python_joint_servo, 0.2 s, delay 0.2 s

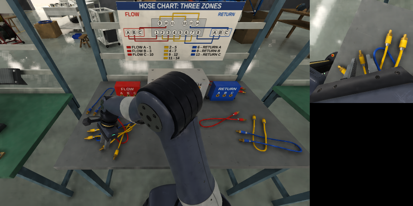R joints -46 34 85 28 62 -98, 319 395 33, -28 30 -91, 76 65 -2, 32. Torso joints 405. Base. Head 0 44. Camera 23 154 585, 72 0 -69, 0 -100 0
arm.servo_j([-0.794, 0.596, 1.488, 0.483, 1.085, -1.717])
arm.gripper.move(0.032)
torso.move(0.405)
base.move(0.000, 0.000, 0.000)
head.move(-0.002, 0.762)

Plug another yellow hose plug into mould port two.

arm.servo_j([-0.799, 0.614, 1.510, 0.483, 1.034, -1.716])
head.move(-0.004, 0.763)
